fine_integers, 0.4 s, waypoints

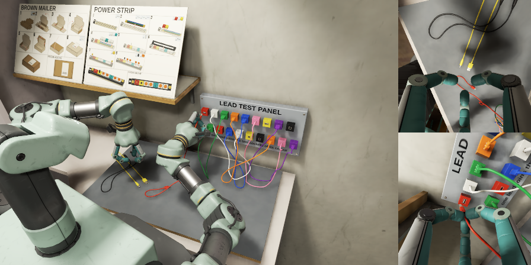R 669 188 249, 98 20 -1, -5 17 -98, 6, tips 0 -9 132, 11 4 134, -9 7 134. L 445 348 142, 0 0 -100, 85 53 0, 27, tips 0 21 132, 19 -11 133, -19 -11 133. Base. Camera -52 -350 799, 66 50 -56, 57 -82 -6
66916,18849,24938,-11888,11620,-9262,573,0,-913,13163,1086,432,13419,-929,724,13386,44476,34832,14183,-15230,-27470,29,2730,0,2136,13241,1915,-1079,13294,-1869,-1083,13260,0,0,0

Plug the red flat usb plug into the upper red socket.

68220,19024,24880,-11453,13839,-6861,0,0,-199,12755,-313,-259,12315,271,-162,12377,44478,34844,14180,-15223,-27441,83,2735,0,2082,13180,1899,-1081,13300,-1851,-1084,13261,24,-80,-3
